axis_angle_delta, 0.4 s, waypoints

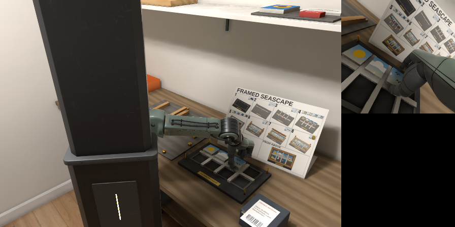R 128 -469 45, 2 0 -100, 65 -76 1, 33, tips 19 20 149, 19 91 150, 8 54 76, -13 51 67. Base. Camera -776 -137 782, 88 -5 -47, -7 -100 -3

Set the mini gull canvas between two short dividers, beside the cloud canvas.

position: 0.0 0.0 0.1; rotation: -0.76 -0.61 -0.22 0.1; gripper: 3.6; thumb: 0.0 -0.2 0.0; index: 0.0 0.2 0.0; middle: 0.0 0.0 0.0; ring: 0.0 0.0 0.0
base: 0.0 0.0 0.0
